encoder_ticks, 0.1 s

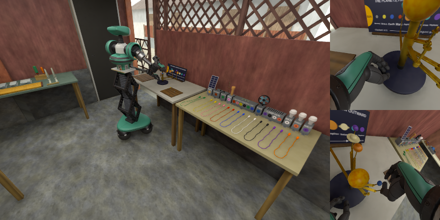R joints 24 46 -36 113 15 -114 104, 419 -308 1000, 0 1 -100, 29 -96 -1, 0, tips 17 35 106, 18 59 107, 6 43 71, -10 40 64, -21 40 57. L joints 28 -8 -66 58 -18 -46 106, 455 -199 840, 14 -52 -84, -97 -26 0, 6, tips 15 -36 124, 24 -57 125, 6 -57 125, -10 -41 66, -22 -39 60. Torso joints 412. Base. Camera -1256 -1616 1659, 68 51 -53, 60 -80 -1
2321,2567,1637,3339,2222,750,3232,0,17,35,106,18,59,107,6,43,71,-10,40,64,-21,40,57,2368,1955,1297,2710,1846,1529,3251,6,15,-36,124,24,-57,125,6,-57,125,-10,-41,66,-22,-39,60,412,0,0,2048

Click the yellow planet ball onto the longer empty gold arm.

2277,2618,1675,3340,2244,790,3224,13,17,27,108,17,67,108,6,44,73,-10,40,66,-21,40,58,2369,1947,1297,2680,1846,1541,3257,11,15,-36,125,24,-57,126,6,-67,130,-10,-41,66,-21,-39,60,411,0,0,2048
